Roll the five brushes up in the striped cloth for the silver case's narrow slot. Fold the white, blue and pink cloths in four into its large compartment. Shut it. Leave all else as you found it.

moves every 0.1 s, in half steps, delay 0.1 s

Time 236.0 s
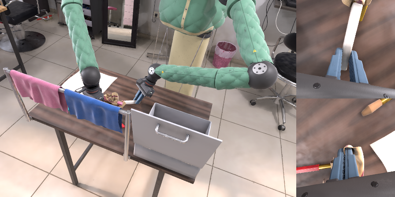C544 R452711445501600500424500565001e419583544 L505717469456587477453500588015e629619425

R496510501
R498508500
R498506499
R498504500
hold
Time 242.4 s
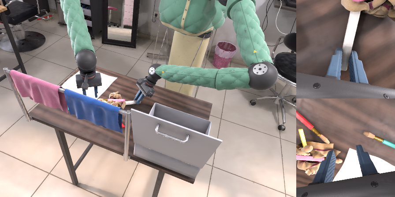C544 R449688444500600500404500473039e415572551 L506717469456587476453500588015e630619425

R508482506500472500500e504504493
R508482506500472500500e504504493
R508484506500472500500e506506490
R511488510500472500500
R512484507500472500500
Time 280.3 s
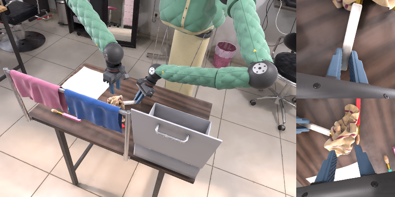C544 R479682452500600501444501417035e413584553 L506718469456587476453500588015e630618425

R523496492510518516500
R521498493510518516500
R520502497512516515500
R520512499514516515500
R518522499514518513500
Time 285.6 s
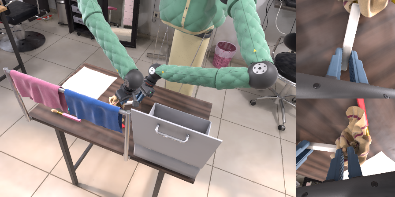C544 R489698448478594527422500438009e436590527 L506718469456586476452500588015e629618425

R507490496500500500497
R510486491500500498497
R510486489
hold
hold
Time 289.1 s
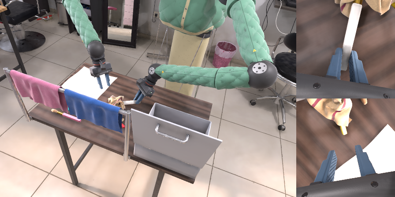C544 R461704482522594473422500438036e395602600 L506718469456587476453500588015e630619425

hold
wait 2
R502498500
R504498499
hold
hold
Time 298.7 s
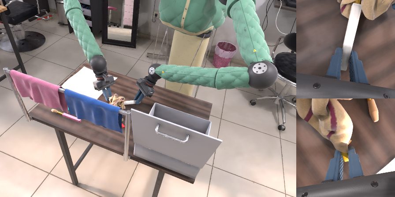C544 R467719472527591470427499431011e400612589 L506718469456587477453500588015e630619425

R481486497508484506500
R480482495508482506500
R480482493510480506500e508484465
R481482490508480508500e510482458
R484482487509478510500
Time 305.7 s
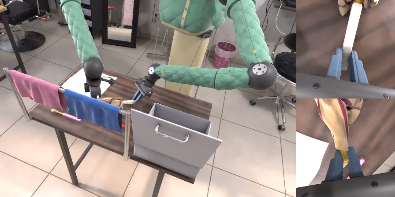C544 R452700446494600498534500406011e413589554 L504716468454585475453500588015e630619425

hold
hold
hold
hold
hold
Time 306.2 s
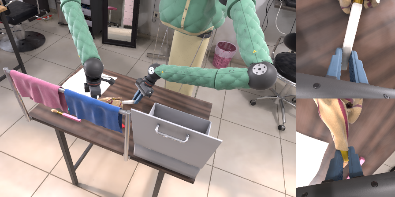C544 R452700446494600498534500406011e413589554 L504716468454585475453500588015e630619425

hold
hold
hold
hold
hold
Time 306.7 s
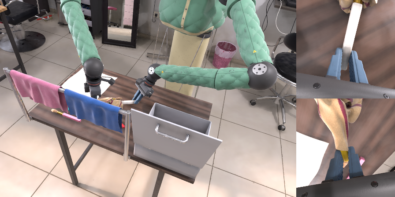C544 R452700446494600498534500406011e413589554 L504716468454585475453500588015e630619425

hold
hold
hold
hold
hold
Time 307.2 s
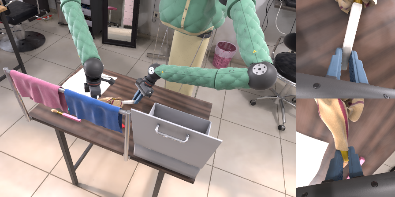C544 R452700446494600498534500406011e413589554 L504716468454585475453500588015e630619425

hold
hold
hold
hold
hold
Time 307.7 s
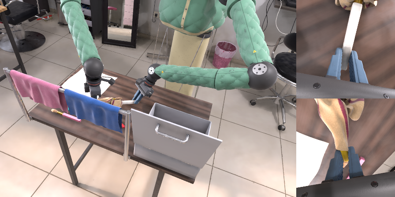C544 R452700446494600498534500406011e413589554 L504716468454585475453500588015e630619425

hold
hold
hold
hold
hold
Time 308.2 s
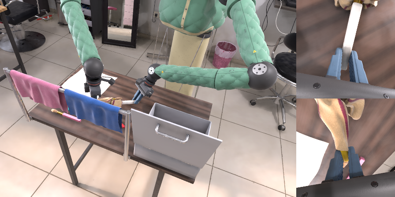C544 R452700446494600498534500406011e413589554 L504716468454585475453500588015e630619425

hold
hold
hold
hold
hold
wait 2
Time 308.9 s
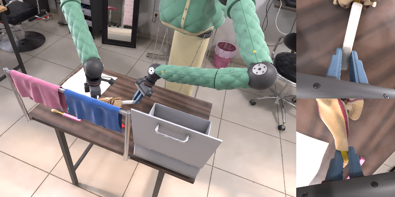C544 R452700446494600498534500406011e413589554 L504716468454585475453500588015e630619425

hold
hold
hold
hold
hold
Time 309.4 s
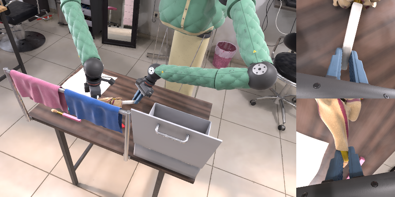C544 R452700446494600498534500406011e413589554 L504716468454585475453500588015e630619425

hold
hold
hold
hold
hold
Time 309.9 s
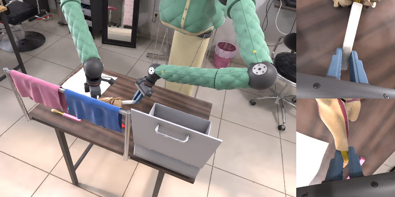C544 R452700446494600498534500406011e413589554 L504716468454585476453500588015e630619425

hold
hold
hold
hold
hold
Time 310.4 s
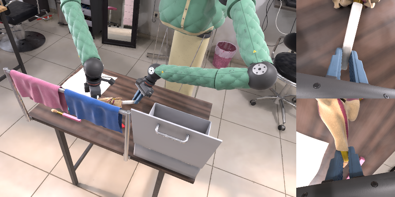C544 R452700446494600498534500406011e413589554 L504716468454585476453500588015e630619425

hold
hold
hold
hold
hold
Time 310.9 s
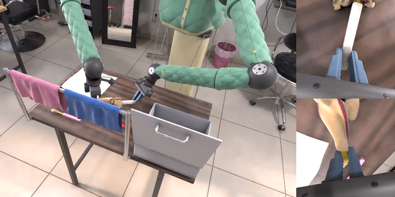C544 R452700446494600498534500406011e413589554 L504716468454585476453500588015e630619425

R486490503499508502500
R486490503499514502500
R484490504499518502500
R484490504499520502500
R487492505499524502500
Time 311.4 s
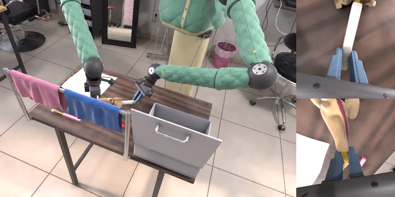C544 R452700447494600499529500404011e413589554 L504716468454585475453500588015e630619425

R489492507500528502500e506504492
R489490507500532502500
R489488505499532502500
R489490505499532502500
R489490507499534502500
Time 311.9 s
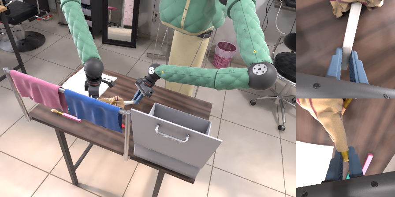C544 R452700448494600501508501400011e413589554 L504716468454585475452500588015e630619425

R491492504499534502500
R489492505499534502500
R488492503497534503500e505504495
R488490503497534503500
R488490501497534503500
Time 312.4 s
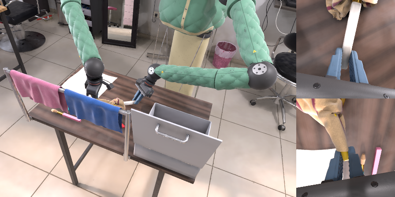C544 R453701450494600503483502402012e413590554 L504717468454585475452500587015e630619425

R492492502497534503500
R499498504498532500500
R499498502498532500500
R499498504500530500500
R501496504500530500500e506508492
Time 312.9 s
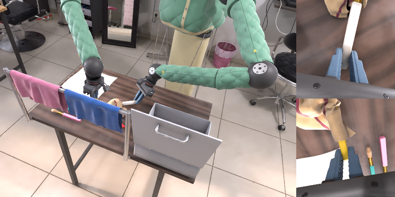C544 R452700450494600504459501409011e412590555 L506717469456586476453500588015e630619425

R501496504498530500500
R501494504498530500500
R499494504498528500500
R499496502498526500500
R501498504498522500500
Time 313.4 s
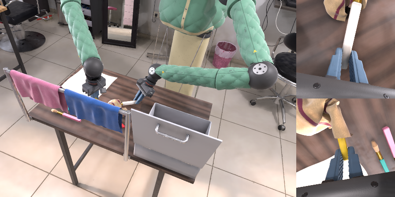C544 R452700451495600506438502422011e412591555 L506717469455586476452500588015e630619425

R501496504498520500500
R501496504498518500500
R500496502498514500500
R501496504500510500500
R501496504500508500500e506504492
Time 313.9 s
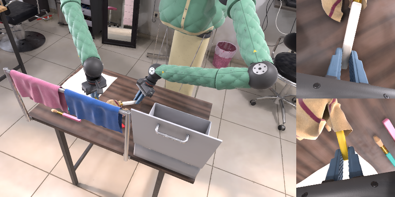C544 R453700451495600507424501435011e412591555 L506718469456586476453500588015e630619425

hold
hold
R500498502498502500500
hold
hold
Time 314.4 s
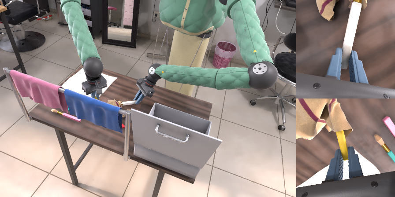C544 R453700451496600507422501437011e412591555 L506718469456586476453500588015e630619425

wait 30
R491496504
R482496509
R478496512
R482496511
R489496507
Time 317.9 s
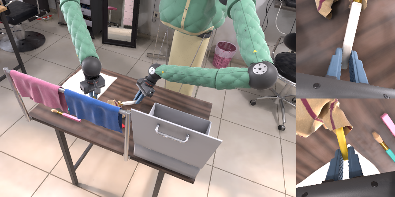C544 R450700453496600507422501437011e411591557 L506718469456586476453500588015e630619425

hold
hold
hold
hold
hold
R491496506
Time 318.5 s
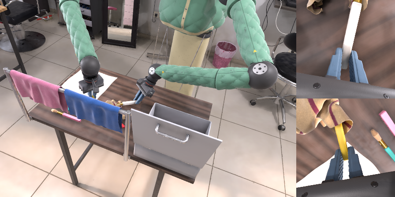C544 R449700453496600507422501437011e410591558 L506718469456586476453500588015e630619425

R482496511
R478496512
R482496511
R489498507
hold
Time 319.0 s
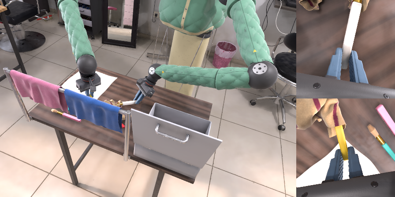C544 R445700455496600507422501437011e409591560 L506718469456586476453500588015e630619425

R499496502
hold
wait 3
R491496506
R484498508e503504495
R480498511
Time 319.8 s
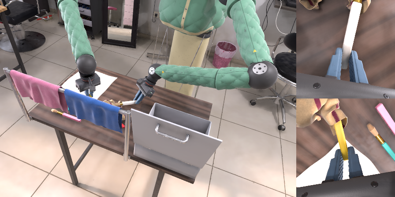C544 R444700455496600507422501437011e409591561 L506718469456586476453500588015e630619425

R482496511
R488496509
hold
hold
hold
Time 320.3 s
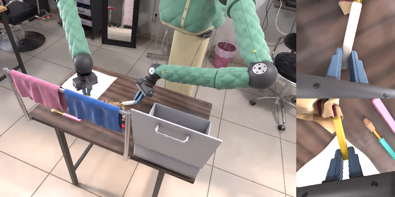C544 R441700457496600506422501437011e407590563 L506718469456587476453500588015e630619425

hold
hold
hold
R491498506
R482498511
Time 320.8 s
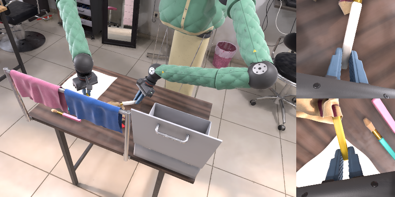C544 R441700457496600506422501437011e407590563 L506718469456587476453500588015e630619425

R478496512
R482496509
R489496507
R495496503
hold
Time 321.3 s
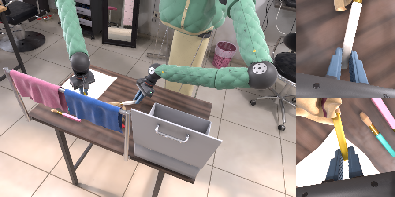C544 R437700459496600507422501437011e406590566 L506718469456587476453500588015e630619425

hold
hold
hold
hold
R491498506
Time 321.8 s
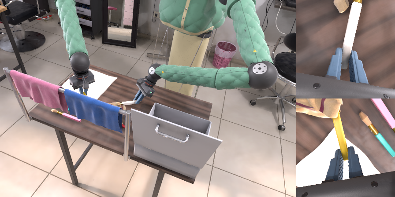C544 R436700459496600507422501437011e406590566 L506718469456586476453500588015e630619425

R484498510
R480496511
R482496511
R489496507
hold
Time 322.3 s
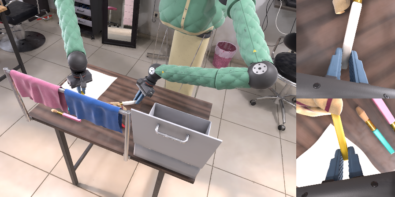C544 R433700461496600506422501437011e405590568 L506718469456586476453500588015e630619425

hold
hold
hold
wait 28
R494496500500496500500
R488496495500488500500e510504481
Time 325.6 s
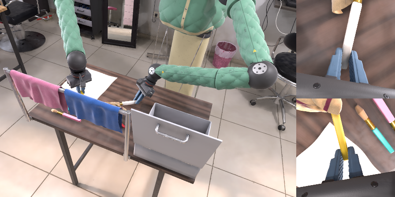C544 R432700461496600507423501437011e405590569 L506718469456586476453500588015e630619425

R485496491498480500500
R482496488498476500500
R481496488500474500500
R482494488500474502500
R484494487499474502500
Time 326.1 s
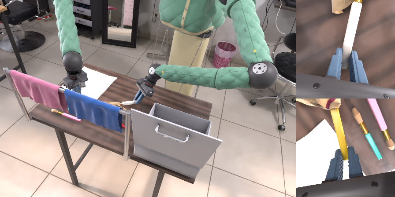C544 R428700458495600506435502424011e405590567 L506718469456587476453500588015e630619425

R484496486498474500500
R484496487498474500500
R487496489498478500500e511506479
R491494490500482500500
R494494493500488500500
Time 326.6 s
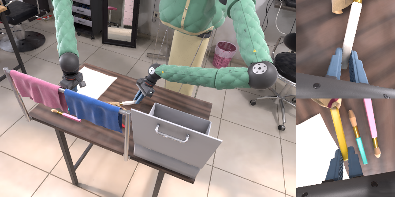C544 R424699454494600504457501410011e406590566 L506718469456587476453500588015e630619425

R496496499
hold
hold
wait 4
R496496501
R492494502
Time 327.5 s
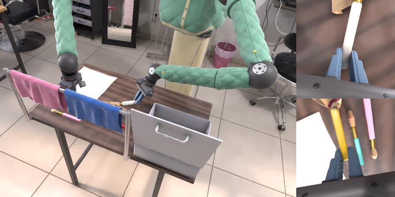C544 R424699453494600504461501408011e406589565 L506718469456586476453500588015e630619425

R490494502
R490494502
hold
hold
hold
